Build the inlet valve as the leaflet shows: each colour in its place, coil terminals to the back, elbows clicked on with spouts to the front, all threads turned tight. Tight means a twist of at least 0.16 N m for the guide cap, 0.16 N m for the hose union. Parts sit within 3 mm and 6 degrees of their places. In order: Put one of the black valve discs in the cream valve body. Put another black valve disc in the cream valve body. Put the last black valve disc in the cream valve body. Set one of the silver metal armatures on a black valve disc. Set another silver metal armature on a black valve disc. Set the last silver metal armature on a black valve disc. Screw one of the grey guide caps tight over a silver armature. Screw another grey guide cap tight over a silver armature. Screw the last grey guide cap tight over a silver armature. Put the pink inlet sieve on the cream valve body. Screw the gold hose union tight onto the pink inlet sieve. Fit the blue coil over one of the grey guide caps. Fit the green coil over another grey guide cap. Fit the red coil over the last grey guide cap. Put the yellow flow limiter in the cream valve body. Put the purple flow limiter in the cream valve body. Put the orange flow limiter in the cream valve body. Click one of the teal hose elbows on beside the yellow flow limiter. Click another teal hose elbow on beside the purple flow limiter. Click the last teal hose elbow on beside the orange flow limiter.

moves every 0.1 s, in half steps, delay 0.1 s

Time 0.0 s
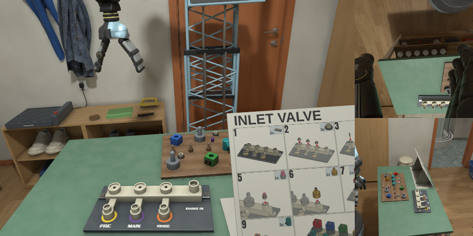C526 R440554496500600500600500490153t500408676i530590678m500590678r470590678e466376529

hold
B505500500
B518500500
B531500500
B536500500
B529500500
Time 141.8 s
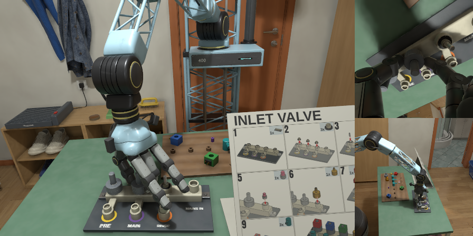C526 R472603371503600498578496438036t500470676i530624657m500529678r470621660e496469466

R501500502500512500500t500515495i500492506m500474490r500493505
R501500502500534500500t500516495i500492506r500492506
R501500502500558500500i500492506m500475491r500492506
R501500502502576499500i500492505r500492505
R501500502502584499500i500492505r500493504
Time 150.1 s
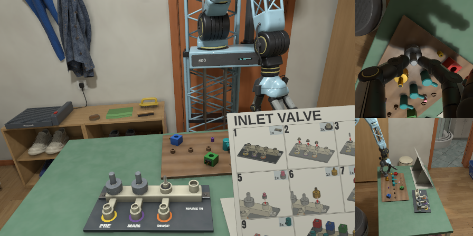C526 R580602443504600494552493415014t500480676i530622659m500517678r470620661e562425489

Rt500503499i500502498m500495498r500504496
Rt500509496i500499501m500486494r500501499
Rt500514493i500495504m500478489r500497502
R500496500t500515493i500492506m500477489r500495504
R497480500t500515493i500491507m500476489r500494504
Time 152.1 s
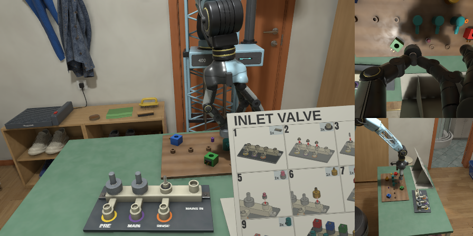C526 R533578405508600501600492503009t500483675i530595676m500515678r470596676e516429490

R417500433498460501500
R419500434498458501500
R416502434498456501500
R417504433498454501500
R419506434498452501500
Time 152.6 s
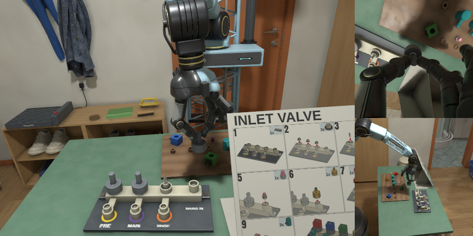C526 R510578387507600504590492542009t500483675i530595676m500515678r470595676e500444482

R419508434498446501500
R424512438498440501500
R437516448497438500500
R456516463497444500500
R478510482498468501500
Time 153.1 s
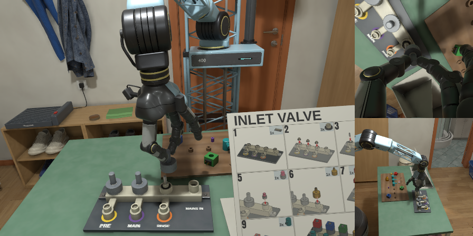C526 R491582371505600507556491583009t500483675i530595676m500515678r470595676e489463473

hold
R503498500
hold
R500502500498500501500
R502508499
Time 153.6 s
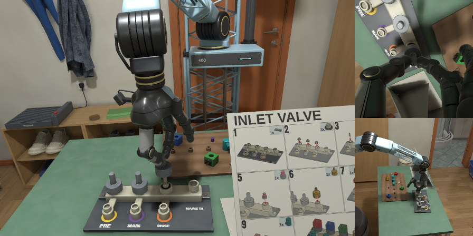C526 R489582370504600507548492587009t500483675i530595676m500515678r470595676e487467472

R503516500
R502526499
R500532500
R500534500
R498536501
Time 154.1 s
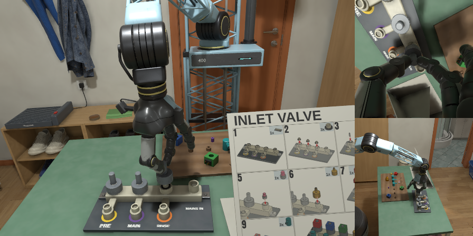C526 R489589370504600506548493587009t500483675i530595676m500515678r470595676e487469471

R500530500
R500520500
R500510500
hold
R498502501
hold
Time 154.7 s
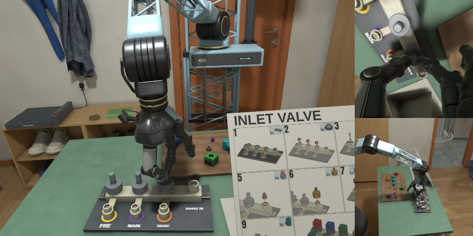C526 R490594370504600506548493587009t500483675i530595676m500515678r470595676e487473469

R498502501500506500500
R498502501500532500500
R498502501500562500500
R498502501500582500500
R498502501502592499500
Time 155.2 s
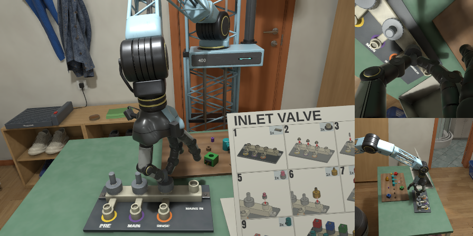C526 R489594370505600505572493569009t500483675i530595676m500515678r470595676e488471469

R500502503502596499500
R500502503500598500500
R501502502500596500500
R501502502500594500500
R501502502500592500500
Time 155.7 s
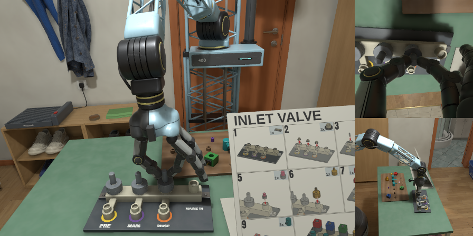C526 R489594370507600499599493486009t500483675i530595676m500515678r470595676e494465469

R501502502500592500500
R501502502502592499500
R501502502502592499500
R503502500500590500500
R503502500501590502500
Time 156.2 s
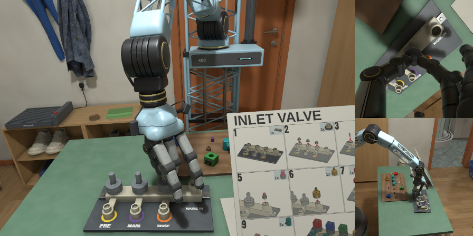C526 R489594370504600494553493416009t500483675i530595676m500515678r470595676e505459467

R503502500502590499500
R503502500502592499500
R503502500500592500500
R504502499501590502500
R503502498501590502500
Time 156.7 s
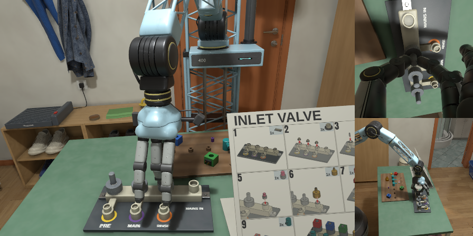C526 R489594370499600493470493405009t500483675i530595676m500515678r470595676e519456464

R502504499501592502500
R502502499500592500500
R502502499502590499500
R502504499502590499500
R503504498501590502500
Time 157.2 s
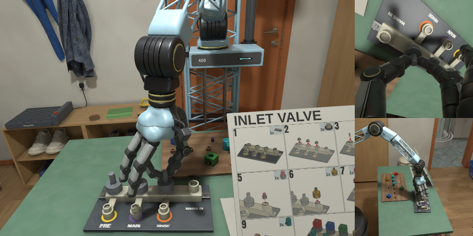C526 R489594370494600497408494460009t500483675i530595676m500515678r470595676e533459459

R503502498501592502500
R502504499502592499500
R502504499502590499500
R502504499500590500500
R502504499501590502500
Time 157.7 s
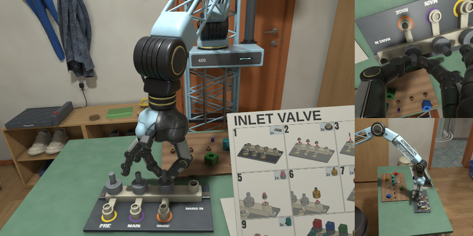C526 R489594370494600503410493544009t500483675i530595676m500515678r470595676e543466455

R502504499502592499500
R500504497502592499500
R500504500502590499500
R500504500500588500500
R500504500500582500500
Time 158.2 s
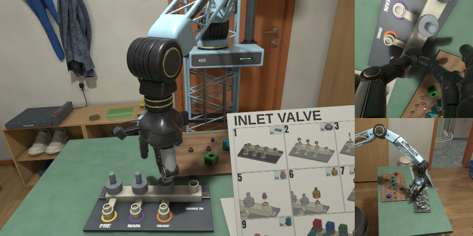C526 R489594370499600507475493597009t500483675i530595676m500515678r470595676e548473451

R500502500502568499500
R500504500502538499500
hold
hold
Rt500513495m500477490r500499500
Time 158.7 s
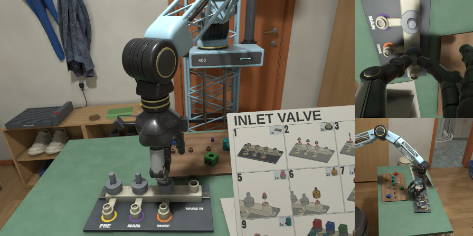C526 R489594370501600507515493599009t500483675i530595676m500515678r470595676e550476450

Rt500506498m500489496
R503504500500500500500t500499500m500499500r500501500
Rm500501500r500501500
hold
Rt500499500m500500499
Rt500499500m500501500
R500500500t500496500m500504500
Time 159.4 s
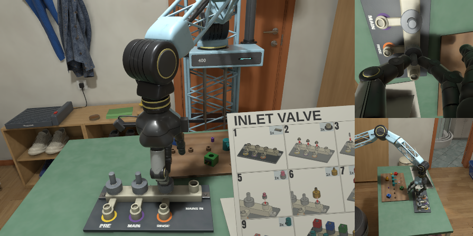C526 R490595370501600507516493599013t500481676i530595676m500517678r470596676e550476450

Rt500496500m500504500
Ri500504498r500503498
Ri500516491r500516491
R500498500500480500500i500520489r500520489
R500498500500452500500i500520488r500519488
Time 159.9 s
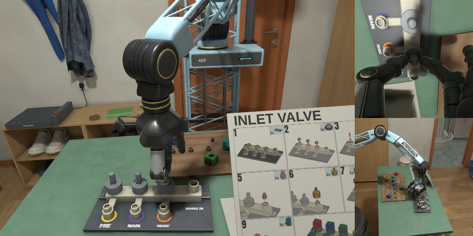C526 R490595370501600507514493599021t500477676i530603672m500521678r470604671e550476450

R500498500500430500500i500515489r500514490
R498500501500416500500i500509492r500506495
R501500502500410500500r500504497
R501500502497408500500i500505496r500505496
R501498502497410500500i500505496r500505496
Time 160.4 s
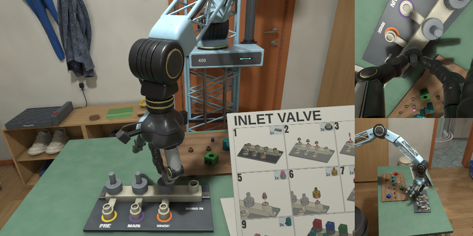C526 R490595370496600506444493583021t500477676i530618662m500521678r470620661e547472452

R498496501500410500500
R501500502500410500500i500504496
R500500500498410501500
R498498501498410501500
R501498502500408500500
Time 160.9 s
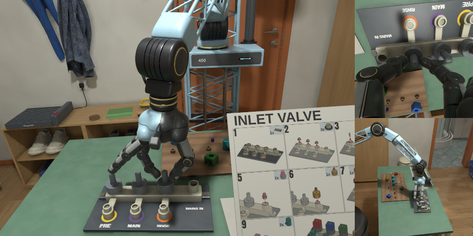C526 R489595370493600501401493512021t500477676i530624657m500521678r470624657e541464455

R501500502500408500500
R498498501499410498500
R498498501499410498500
R498500501499410498500
R498500501500410500500
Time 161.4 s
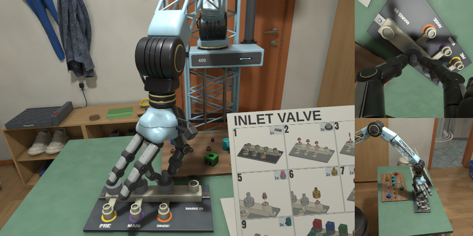C526 R490595370495600496427493432021t500477676i530625657m500521678r470625657e530458460

R498498501500410500500
R498500501499410498500
R498500501499410498500
R498500501500410500500
R500500500500410500500
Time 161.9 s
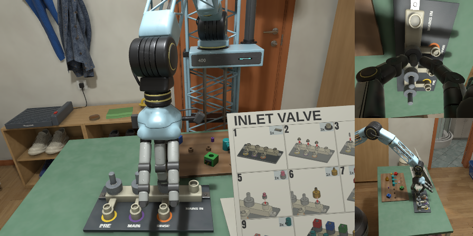C526 R489595370500600493504493400021t500477676i530625657m500521678r470625657e515457465

R499500498499410498500
R497500500499410498500
R497500500500410500500
R499498498500408500500
R498500501500408500500
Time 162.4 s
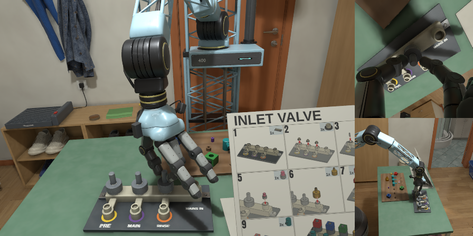C526 R489595370505600496579493439021t500477676i530625657m500521678r470625657e502460468

R498500501499408498500
R499500498499406498500
R500502500500406500500
R502500499500406500500
R502500499500406500500
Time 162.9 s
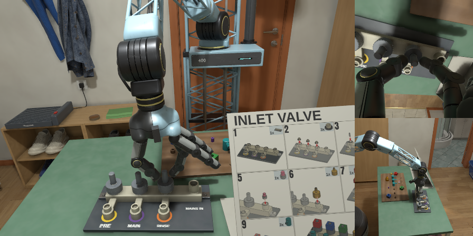C526 R489595370507600502597493523021t500477676i530625657m500521678r470625657e492467469

R500500500500406500500
R500500500500412500500
R502500499500422500500
R500500500500450500500
R500500500500480500500
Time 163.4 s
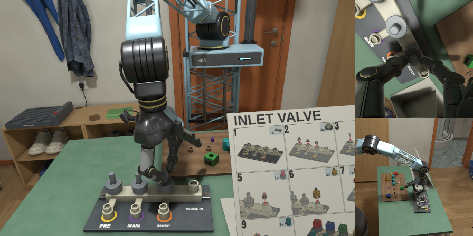C526 R489595370504600506551492586021t500477676i530625657m500521678r470625657e486473469

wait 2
Rt500501500
Rt500504500m500496500
Rt500505500
Rt500505500m500495500
Rt500505500m500495500
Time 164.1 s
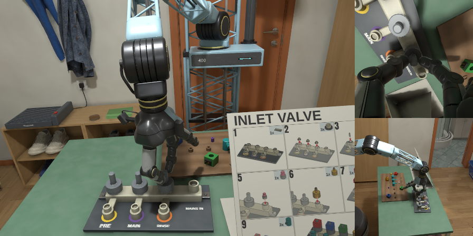C526 R489595370504600507548492588016t500479676i530625657m500519678r470625657e486473469

Rt500501500m500495500
Rt500502499m500498499
Rt500508496i500496504m500489495r500497503
Rt500514494i500493506m500481491r500493506
Rt500516494i500493506m500478490r500493506
R502500499500502500500t500515494i500492506r500492506
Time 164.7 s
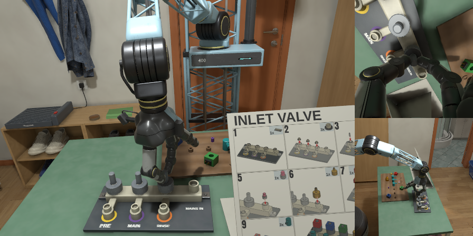C526 R489595370504600507548492588010t500482675i530622659m500515677r470622659e486473469

R500500500500522500500i500492506r500492506
R501498502500550500500i500492506r500492506
R501500502500574500500i500492505r500492505
R500500500500588500500i500492505r500492505
R501498502500594500500i500492505r500493504
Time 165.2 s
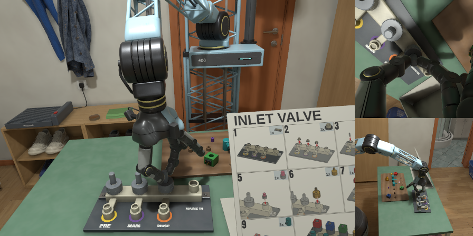C526 R489595370506600505574492567009t500483675i530610668m500515677r470610669e488471469

R501500502500596500500i500492505r500493504
R500500500500594500500
R503500500502592499500i500496502r500495503
R502500499502592499500
R502500499500592500500
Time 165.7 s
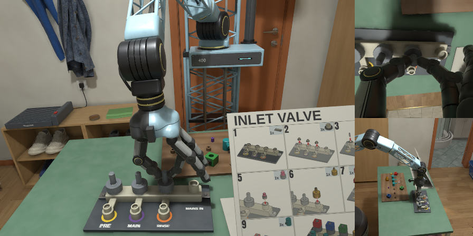C526 R489595370508600499599492485009t500483675i530600675m500515677r470600674e495465469

R503500500500592500500i500498501r500499500
R503500500500590500500
R502500499501590502500
R502500499501590502500r500498501
R502500499500590500500
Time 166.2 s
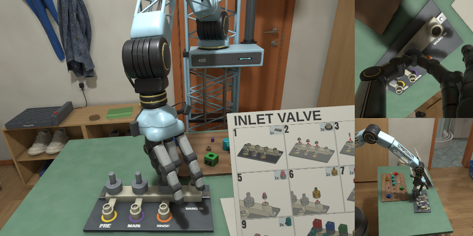C526 R489595370504600494552493415009t500483675i530598676m500515677r470598675e506459467

R502500499500592500500
R502500499500592500500
R502500499500590500500
R502502499502590499500
R502502499503592500500
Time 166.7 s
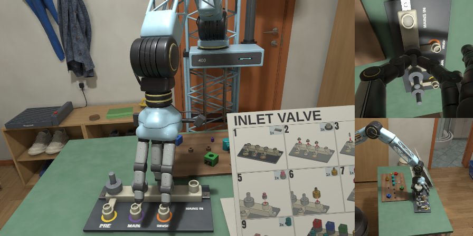C526 R489595370499600493469493405009t500483675i530597676m500515677r470596676e520457463

R502502499501592502500
R502502499501590502500
R502502499500590500500
R502502499500590500500
R502502499503592500500
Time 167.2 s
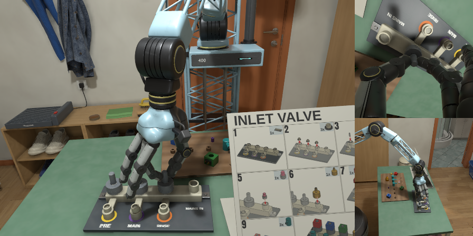C526 R489595370494600497408494462009t500483675i530597676m500515677r470596676e534460459

R502502499503592500500
R502502499500590500500
R502502499500590500500
R500502500502592499500
R500502500503592500500
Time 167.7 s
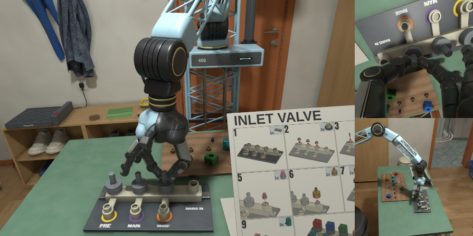C526 R489595370494600503411494546009t500483675i530597676m500515677r470596676e544467454

R502502499503590500500
R502502499502590499500
R501502502500590500500
R501502502500584500500
R501502502502576499500
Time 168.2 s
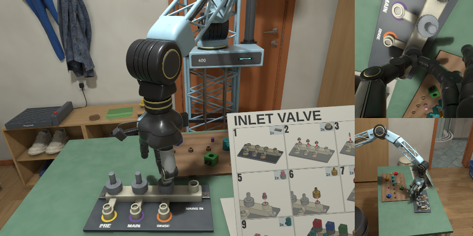C526 R489595370499600507477493597009t500483675i530597676m500515677r470596676e549474451

R501502502502552499500
hold
R503502500
hold
Rt500512495m500480491r500499500
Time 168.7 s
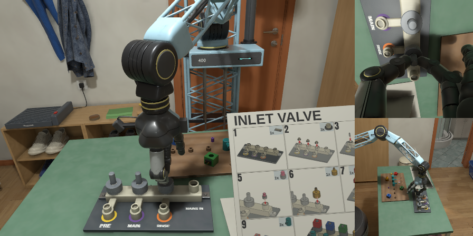C526 R489595370501600507515493599009t500483675i530597676m500515677r470595676e550476450

Rt500506498m500491497
Rt500499500m500500501r500501500
Rm500501500r500501500
R503504500500500500500t500499500
Rt500499500m500500499
R498500501t500498500m500501500
Rt500496500m500503500
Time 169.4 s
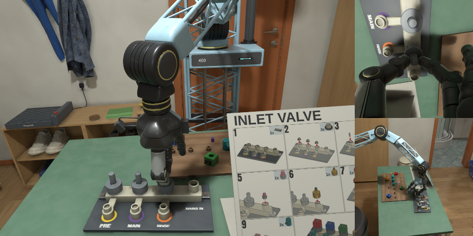C526 R490595370501600507516493599013t500481676i530597676m500518678r470596676e550476450

hold
Ri500506497r500506497
R500500500500498500500i500515491r500515491
R500500500500478500500t500499500i500516490m500501500r500521487e503500500
R500498500500450500500i500515490r500519487
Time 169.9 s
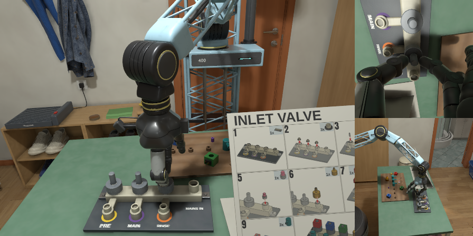C526 R490595370501600507513493599020t500478676i530606671m500520678r470605671e550476450

R501498502500428500500i500514489r500513490
R500498503497414500500i500511491
R500498500497410500500r500505496
R500498500500410500500
R503500500500408500500r500505496
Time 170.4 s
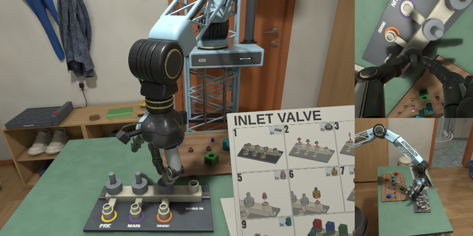C526 R489595370497600506443493582021t500477676i530623658m500521678r470621660e547472452

R501498502498408501500i500501499
R501498502498410501500
R501498502500410500500r500502498
R498500501500410500500r500502498
R498498501499410498500
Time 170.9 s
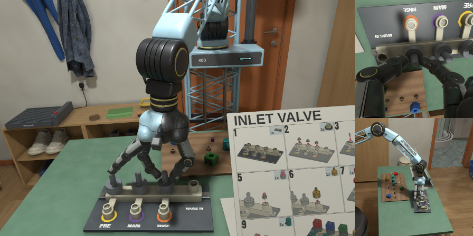C526 R490595370493600501401493510021t500477676i530624657m500521678r470623659e541465455

R500498503499410498500
R500500503498410501500r500503497
R498500501498410501500
R500500500499408498500
R498498501499410498500
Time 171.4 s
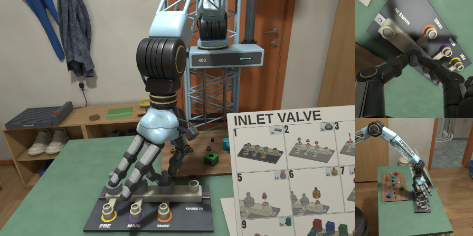C526 R490595370495600495428493431021t500477676i530625657m500521678r470622659e530459460

R498498501500410500500
R500498500500410500500
R497500500500410500500
R496500501499410498500
R498500501499410498500
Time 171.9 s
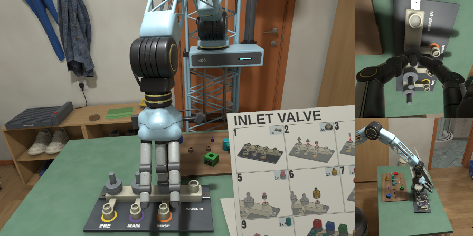C526 R489595370500600493506493400021t500477676i530625657m500521678r470622659e516457464

R500500500500410500500
R500500500500408500500
R498500501500408500500
R497500500499410498500
R499500498502410499500
